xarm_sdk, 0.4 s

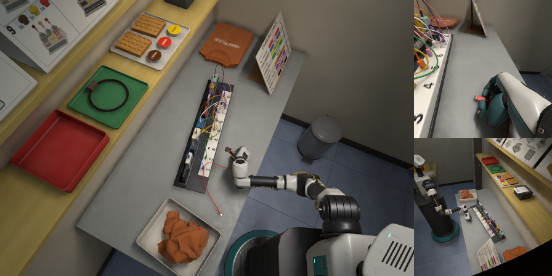R 312 -572 6, 37 -31 -87, -64 -77 0, 2, tips 17 34 107, 18 57 108, 6 44 66, -10 42 58, -22 41 53. Base. Camera 437 31 1352, 2 -45 -89, -100 -9 2
arm.set_servo_cartesian([312.3, -571.9, 6.0, -179.8, -29.0, -39.9])
arm.set_gripper_position(16)
arm.move_thumb(17.5, 33.8, 106.5)
arm.move_index(18.5, 57.0, 108.0)
arm.move_middle(6.5, 44.3, 65.7)
arm.move_ring(-10.3, 41.9, 58.4)
arm.move_little(-21.6, 40.9, 53.0)
base.move(0.0, 0.0, 0.0)

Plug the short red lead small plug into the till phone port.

arm.set_servo_cartesian([312.4, -572.8, 22.3, -179.9, -29.0, -39.9])
arm.set_gripper_position(0)
arm.move_thumb(17.6, 38.3, 104.4)
arm.move_index(18.9, 51.9, 105.9)
arm.move_middle(6.5, 44.2, 64.7)
arm.move_ring(-10.4, 42.6, 56.6)
arm.move_little(-20.8, 41.3, 52.5)
